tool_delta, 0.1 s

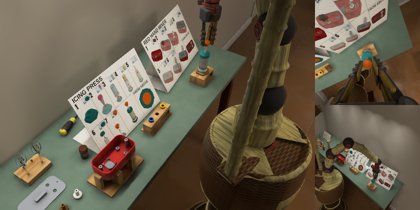R 245 856 1304, 0 100 0, 85 0 52, 31. Base. Camera 1960, 0 71 71, 100 -1 0

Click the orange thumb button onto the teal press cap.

R500500503500500500486 B500500500
